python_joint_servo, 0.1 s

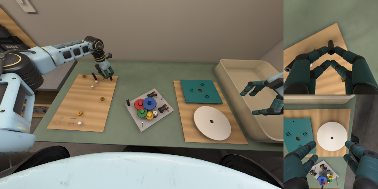R joints 127 102 -102 125 -81 115 26, 311 -414 1039, 0 0 -100, -100 0 0, 64, tips 19 -40 131, 19 40 131, -19 40 131, -19 -40 131. L joints 93 36 -108 65 -81 77 -90, 585 262 870, 0 0 -100, -46 -89 0, 11, tips 19 14 131, 19 -13 130, -19 -7 130, -19 5 130. Torso joints 663. Base. Camera 124 2 1351, 55 2 -84, 4 -100 0
right.servo_j([2.221, 1.778, -1.772, 2.190, -1.414, 2.001, 0.460])
right.gripper.move(0.064)
right.move_thumb(0.019, -0.040, 0.131)
right.move_index(0.019, 0.040, 0.131)
right.move_middle(-0.019, 0.040, 0.131)
right.move_ring(-0.019, -0.040, 0.131)
left.servo_j([1.627, 0.633, -1.880, 1.141, -1.409, 1.338, -1.563])
left.gripper.move(0.011)
left.move_thumb(0.019, 0.014, 0.131)
left.move_index(0.019, -0.013, 0.130)
left.move_middle(-0.019, -0.007, 0.130)
left.move_ring(-0.019, 0.005, 0.130)
torso.move(0.663)
base.move(0.000, 0.000, 0.000)

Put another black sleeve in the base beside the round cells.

right.servo_j([2.222, 1.779, -1.772, 2.191, -1.414, 2.001, 0.460])
right.move_thumb(0.019, -0.040, 0.130)
left.servo_j([1.671, 0.646, -1.867, 1.177, -1.402, 1.383, -1.550])
left.gripper.move(0.000)
left.move_thumb(0.019, 0.009, 0.129)
left.move_index(0.019, -0.005, 0.127)
left.move_middle(-0.019, 0.002, 0.126)
left.move_ring(-0.019, -0.002, 0.126)
